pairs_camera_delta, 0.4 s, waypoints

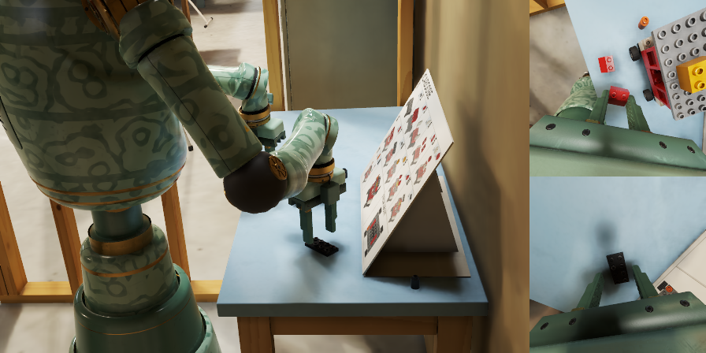R 108 107 1315, 8 90 42, 76 -33 56, 51. L 0 -20 1517, 15 85 51, 84 17 -52, 31. Base. Camera 1440, -8 -90 -42

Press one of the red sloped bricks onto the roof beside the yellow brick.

R: position x=+0 y=+0 z=+0 | L: position x=+62 y=-59 z=-50 rotation rx=-1.8 ry=-20.6 rz=-9.4 grip=-30 | base forward=+0 left=+0 turn_left=+0.0
